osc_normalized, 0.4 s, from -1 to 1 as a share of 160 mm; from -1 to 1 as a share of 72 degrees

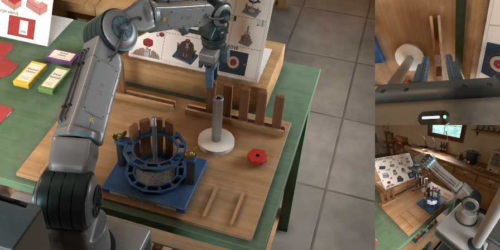R 712 -93 153, 0 0 -100, 100 0 0, 32. Base. Camera -614 -482 1186, 71 25 -66, 33 -94 1

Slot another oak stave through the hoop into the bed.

[0.003, -0.001, -0.090, 0.000, 0.000, 0.000, 1.00, 0.000, 0.000, 0.000]
